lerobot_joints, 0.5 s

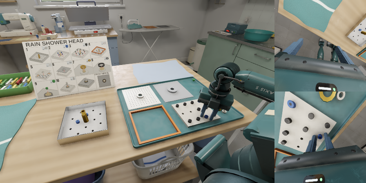R joints 107 113 -108 116 -97 90 -111, 253 -523 29, 1 -1 -100, -91 -42 0, 26. L joints 119 44 -98 87 -70 103 -136, 480 244 253, 0 0 -100, 0 -100 0, 110. Torso joints 379. Base. Head -35 36. Camera 101 -50 443, 67 -46 -59, -57 -82 0
{"right_j1.pos": 106.6, "right_j2.pos": 113.2, "right_j3.pos": -108.2, "right_j4.pos": 115.9, "right_j5.pos": -97.4, "right_j6.pos": 89.9, "right_j7.pos": -111.4, "right_grip.pos": 24, "left_j1.pos": 119.3, "left_j2.pos": 44.2, "left_j3.pos": -98.5, "left_j4.pos": 87.0, "left_j5.pos": -69.6, "left_j6.pos": 103.1, "left_j7.pos": -136.3, "left_grip.pos": 100, "t1.pos": 378.7, "forward.pos": 0.0, "left.pos": 0.0, "turn_left.pos": 0.0, "pan.pos": -34.5, "tilt.pos": 35.9}

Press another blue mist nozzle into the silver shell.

{"right_j1.pos": 106.6, "right_j2.pos": 113.2, "right_j3.pos": -108.2, "right_j4.pos": 115.9, "right_j5.pos": -97.4, "right_j6.pos": 89.9, "right_j7.pos": -111.4, "right_grip.pos": 0, "left_j1.pos": 119.3, "left_j2.pos": 44.2, "left_j3.pos": -98.5, "left_j4.pos": 87.0, "left_j5.pos": -69.6, "left_j6.pos": 103.1, "left_j7.pos": -136.3, "left_grip.pos": 100, "t1.pos": 378.7, "forward.pos": 0.1, "left.pos": 0.0, "turn_left.pos": 0.0, "pan.pos": -34.5, "tilt.pos": 35.9}
